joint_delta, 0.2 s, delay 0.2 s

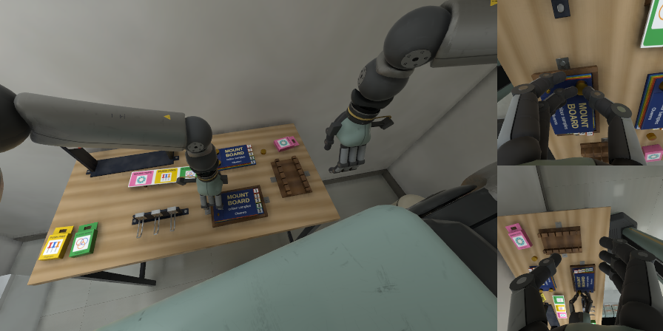R joints -3 118 6 140 -70 19 -25, 331 -377 229, 1 0 -100, -98 18 -1, 60, tips 0 -39 145, 23 38 146, 0 38 146, -23 38 146. L joints 100 3 -118 102 -61 4 -14, 426 -26 55, 1 0 -100, 93 -38 1, 7, tips 0 13 145, 23 -30 147, 0 -11 145, -23 -29 146. Torso joints 758. Base. Head -22 55. Camera 115 -28 654, 53 -21 -82, -37 -93 0

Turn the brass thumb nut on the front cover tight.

R498502503497500504499501t500500500i500500500m500500500r500501500 L496500495498505496489493t500496499i500500500m500508500r500500500 T499 B500500500
